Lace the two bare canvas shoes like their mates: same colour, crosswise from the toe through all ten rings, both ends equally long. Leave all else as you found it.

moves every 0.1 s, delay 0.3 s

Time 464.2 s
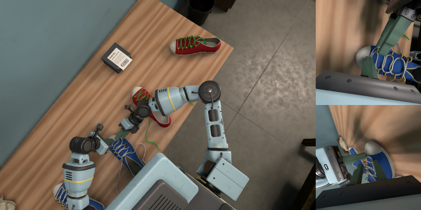C579 R455776259441551437552583519032e560730308 L446780256541591509572474436000e425741174

R499500500500500500468
hold
R500500500
hold
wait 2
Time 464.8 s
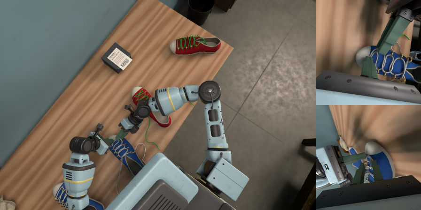C579 R455776259441551437552583519015e560730308 L446780256541591509572474436000e425741174

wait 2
R499500500502498500500
R499501499505497500500
R498501498509494501500
R498500497512492501500
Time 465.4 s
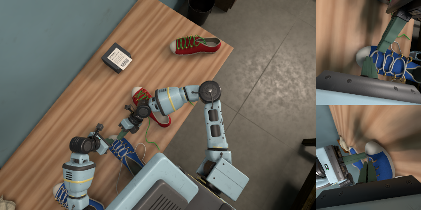C579 R455776259441551437552583519002e560730308 L446780256541591509572474436000e425741174

R497500497514491500500
R497499496514490500500
R497500496514490501500
R498501496514490501500
